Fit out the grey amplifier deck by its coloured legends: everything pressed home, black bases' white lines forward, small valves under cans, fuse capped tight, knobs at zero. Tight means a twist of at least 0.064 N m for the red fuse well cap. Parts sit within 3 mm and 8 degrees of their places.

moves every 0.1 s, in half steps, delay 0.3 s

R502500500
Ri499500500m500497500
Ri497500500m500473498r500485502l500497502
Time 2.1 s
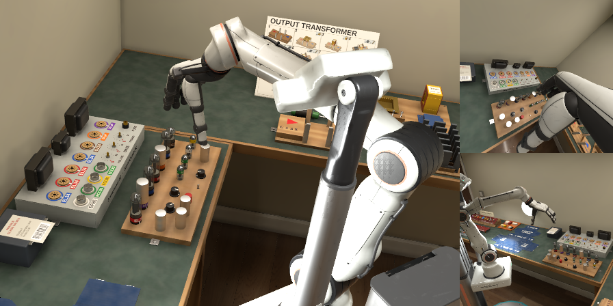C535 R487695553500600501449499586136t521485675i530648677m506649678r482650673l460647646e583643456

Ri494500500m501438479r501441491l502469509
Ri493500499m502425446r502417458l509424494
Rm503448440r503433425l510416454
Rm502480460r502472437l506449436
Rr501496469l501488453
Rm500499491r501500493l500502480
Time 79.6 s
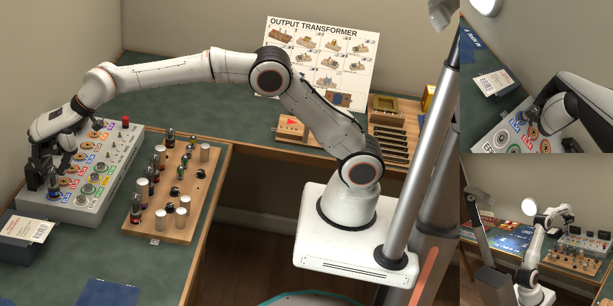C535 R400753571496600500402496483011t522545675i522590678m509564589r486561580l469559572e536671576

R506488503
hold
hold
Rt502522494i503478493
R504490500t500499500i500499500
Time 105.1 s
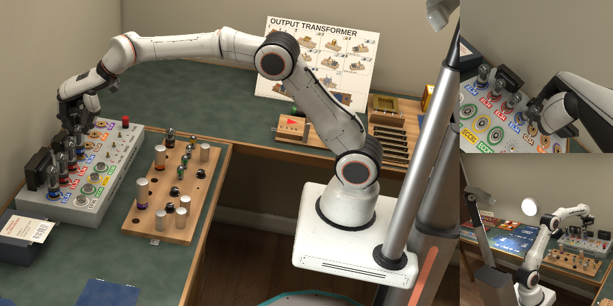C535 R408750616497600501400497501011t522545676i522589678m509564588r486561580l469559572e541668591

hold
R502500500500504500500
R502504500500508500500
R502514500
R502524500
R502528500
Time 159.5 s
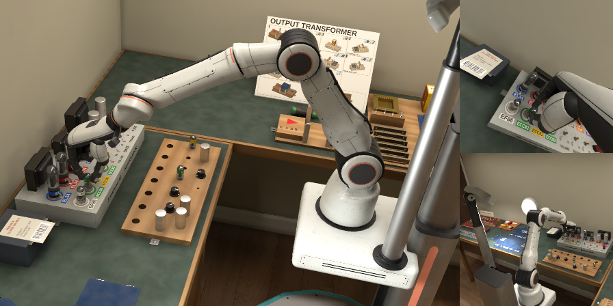C535 R421763579498600500403497526004t521548676i523584678m509564589r485561580l469559573e551657573

R504512500t506541482i507460480
R504524500t506543481i508459480
R504532500t506544481i508458479
R504536500t506543481
R504532500t505544481i508458479
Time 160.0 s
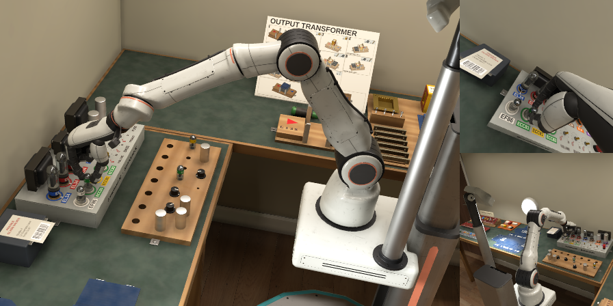C535 R421764579497600500403497526004t522549676i523583678m510564589r485561580l469559573e550657573

hold
hold
R504526500t502523492i504477491
R504520500t501500500i501500500
R504514500t500499500i500501500
R504506500t500499500i500501500
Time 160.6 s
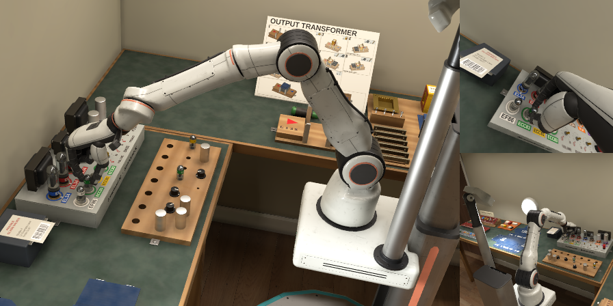C535 R421764579497600500403497526004t521548676i522583678m510564589r485561580l469559573e550658573

R502492500t501498500i500501500
R504482500t501498500i500501500
R504486500t500492500i499508499m500499506r500497504l501498503
R502490500t500492500i499511499r501495505l500498504
R502480500i499508500m500496507r500498508l501497508
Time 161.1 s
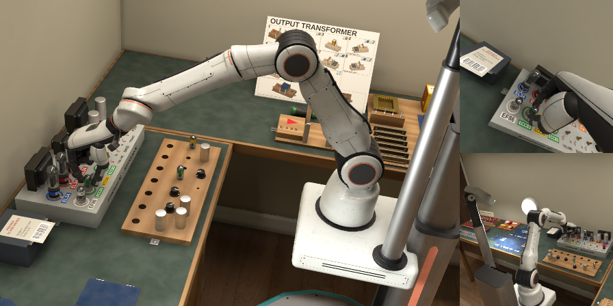C535 R421765579498600500403498526009t522545676i523587678m510564589r485561580l469559573e550658573

R503462504t500498500i500502500m499499508r500499505l500499505
R520454521i500499500m499500507r500499504
R538460539m499502505r500500503l501500502
R559480560m500500503r500500503l501500502
R572500571m500501503r500500503l501500502
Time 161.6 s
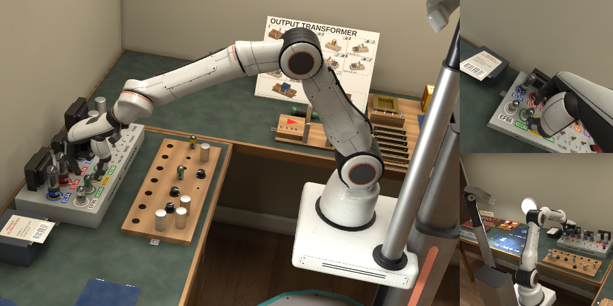C535 R422758580498600501403498525020t522537676i522597678m509560600r486557588l469556580e552656573

R575508576r500500503l500500502
R575508576r500501502
R575508576m500500501l500499502
R575508578l501499501
R575508578
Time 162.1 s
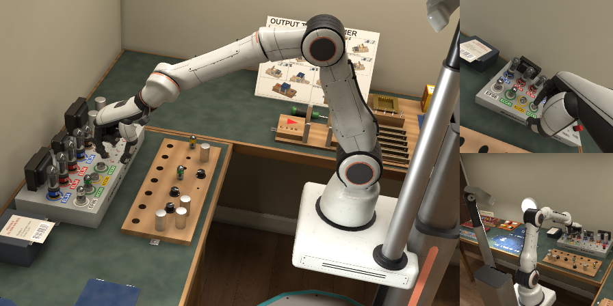C535 R439756597497600500403497525021t522537676i522596678m509562605r486556593l469556583e565649578

R577508576
R577508576
R575508578
R575510576502500500500
R573510575
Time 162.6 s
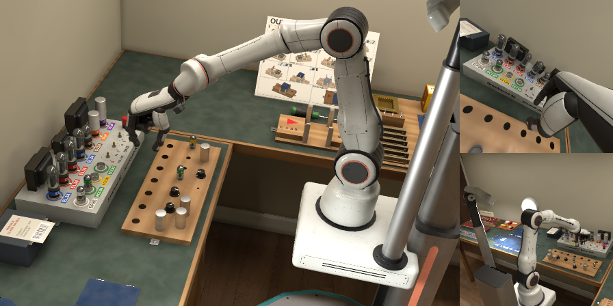C535 R459758618497600500403497526021t522537676i522596678m509562605r486557594l470555585e577645581

R577508578
R575510576
R570510569
R559510560
R541514541
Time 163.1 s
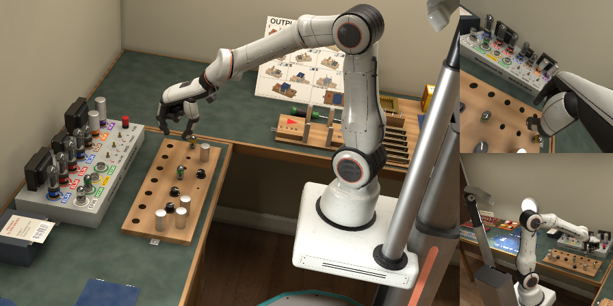C535 R480761640496600501403496526021t522537676i522596678m509562605r486557594l470555585e586643584

R523520523
R509514507
hold
hold
hold
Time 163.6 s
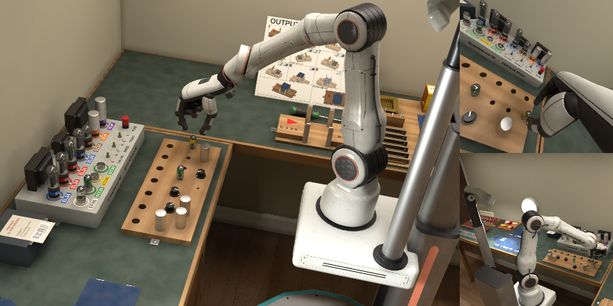C535 R491765652497600501403496526021t522537676i522596678m509562605r486557594l470555585e587643587

hold
hold
hold
R500500498
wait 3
R500516498
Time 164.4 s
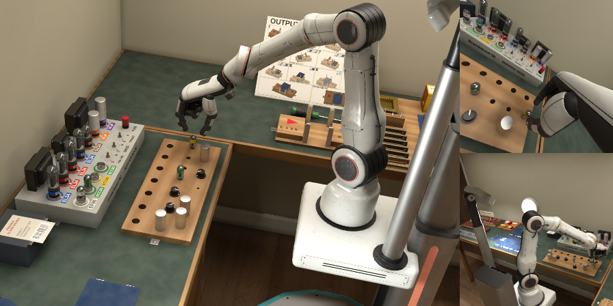C535 R491765652497600501403497526021t522537676i522596678m509562605r486557594l470555585e587643588

R498534498
R498542498
R500534500
R502518500
hold
hold
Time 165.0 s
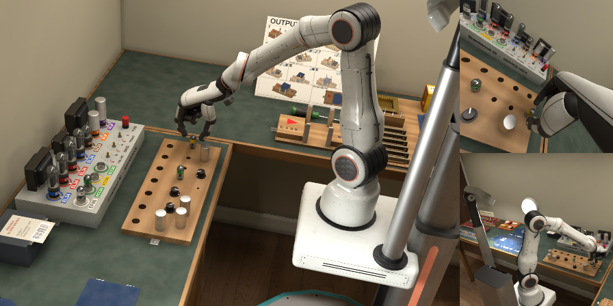C535 R491772651497600501403497526021t522537676i522596678m509562605r486557594l470555585e584644590

hold
hold
Rt500504500i500497500
R502498500
Rt500504500i500496500
Rt500503500i500496500
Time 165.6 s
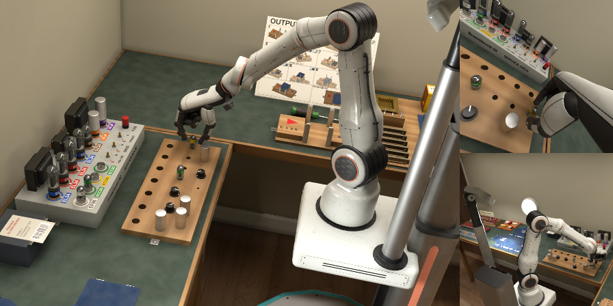C535 R491774652497600501403497526020t522537676i522596678m509562605r486557594l470555585e583645592

Rt499503500
Rt500503500i500496500
Rt500503500i500496500
Rt500503500i500496500
Rt500503500i500496500
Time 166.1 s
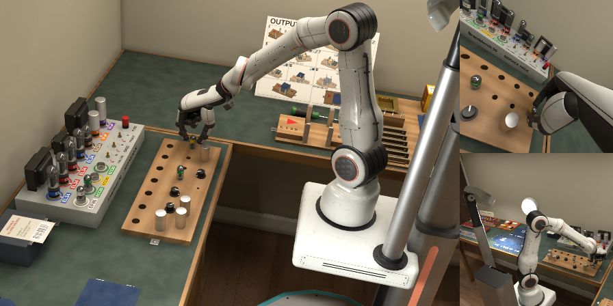C535 R491774652497600501403497526012t521543676i522591678m509562605r486557594l470555585e583645591

Rt500503500i500496500
Rt499500500i500499500
R502496498t500508497i501492497m500500498r500500498l500500498
R500480498t501517495i502483494m500499495r500500496l501500496
R493466493t502523492i503478492r500500496
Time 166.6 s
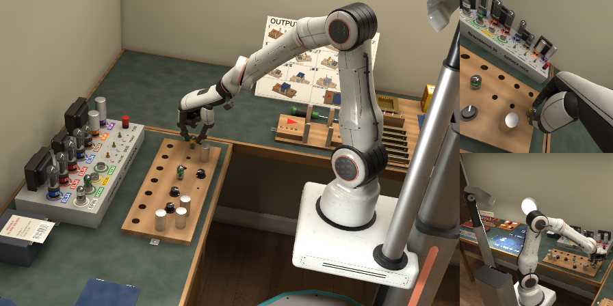C535 R491774652497600501403497526006t522546677i522586678m509562605r486557594l470555585e583645591

R469466472500502500500m500500495r500500496l501501496
R446476449m500500495r500500496l501501496
R431484435500502500500r500501496
R426484433500502500500m500500496r500501496l500501497
R424484432500502500500m500500496r499501496l500501497
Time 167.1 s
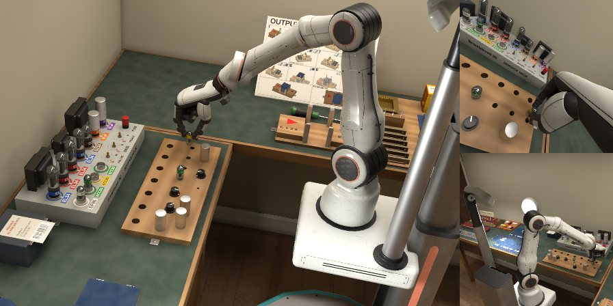C535 R486768648497600501404497527003t521548676i522584678m509562599r486557588l470556579e585644589

R424482430500504502500
R424482428i504479492m500500496r499501497l500501497
R422482428498502502500
R424484430498504502500m500501497r500502498l500501498
R424482432500504502500
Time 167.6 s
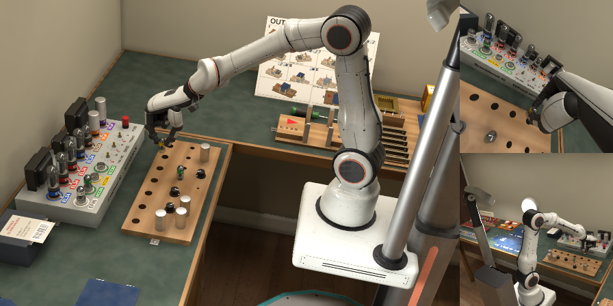C535 R465764629498600502404497529003t521548676i522584678m509562594r486558583l470558575e579645585

R424482430m500502498r500502499
R424482430500502502500
R426484433500504502500
R426484433
R431484437500502502500
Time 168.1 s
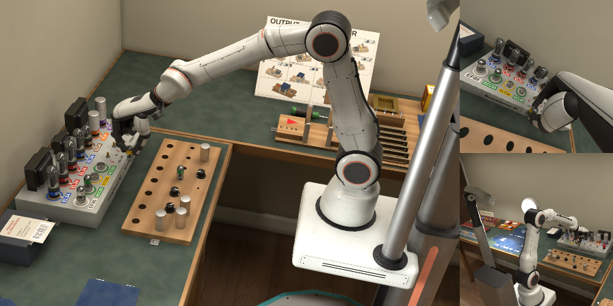C535 R442759608498600501405498531004t521548676i523584678m509564589r486560580l469559572e566649581

R442488447500502502500
R462502465498502504500
R482516482
R497512496500500502500t503521493r499501499l500501500
R502502500
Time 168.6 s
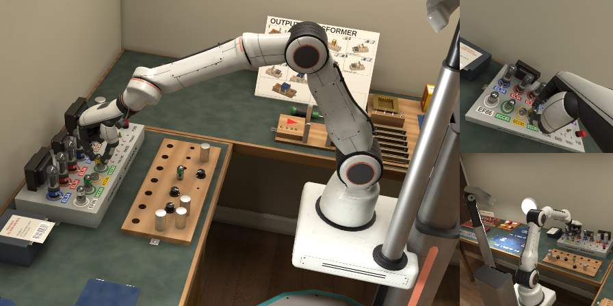C535 R425757593498600501406498534005t521548676i523584678m509564589r486560580l469559572e556654577

hold
hold
hold
hold
hold
R503498504
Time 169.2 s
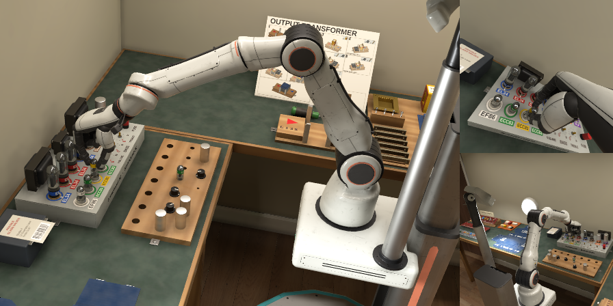C535 R423759591497600501406497534005t522548676i523584678m509564589r485561579l468560572e554655576

hold
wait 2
R502504500
R500512502
R502518502
R502514502
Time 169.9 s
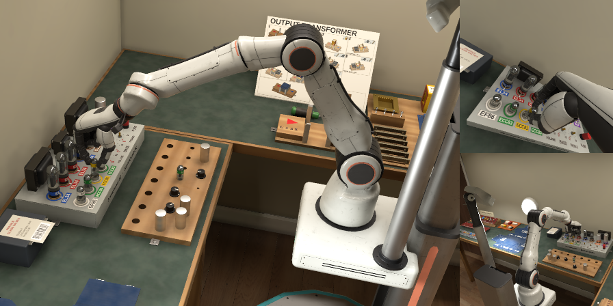C535 R424759592497600501406497534005t522548676i523584678m509564589r485561579l468560572e554655576

R502506500
hold
hold
hold
R504512500t504533487i505468486m500500501l501499501
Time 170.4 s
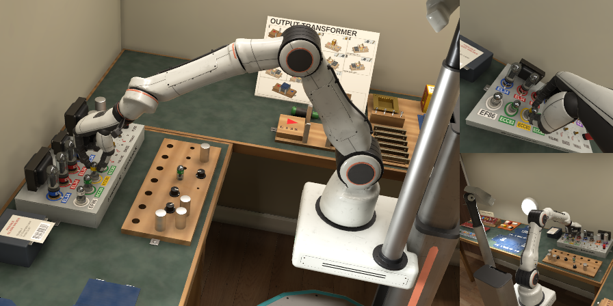C535 R423763592497600501406497534005t522548676i523584678m509564589r485561579l468560572e552656576

R504524500t506541482i507461481
R504532500t506541482i507460480l501500500
R504536500
R504532502t505541482m500500499
R504532502
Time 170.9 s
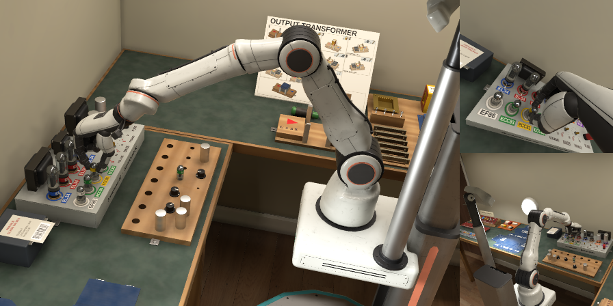C535 R423764592496600501406496534004t522549675i524584678m509564590r485561580l469559572e552657577

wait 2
R504526502t502522493i504479492
R504520502t501500500i500499500l500500501
R502514502t500499500i500501500l500500501
R502508502t500499500i500501500l501500500
R502492500t500499500i500501500l501500500
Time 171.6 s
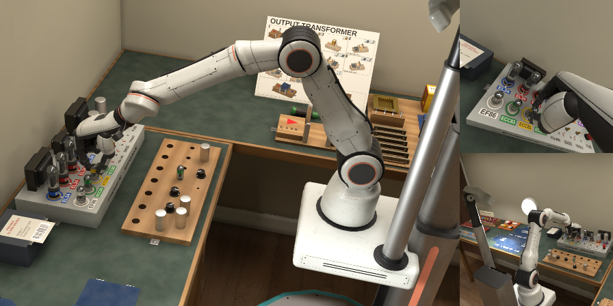C535 R423764592496600501406496534004t522549676i522584677m510564589r485561579l469560572e551657577

R504482500t500498500i499502500
Rt500491500i499509500m500498506r501497504l501497503
R502490502m500499506r501496505l500498504
R502478500m499499511r500500507l501498508
R506460501m499500506r500499505l501500505
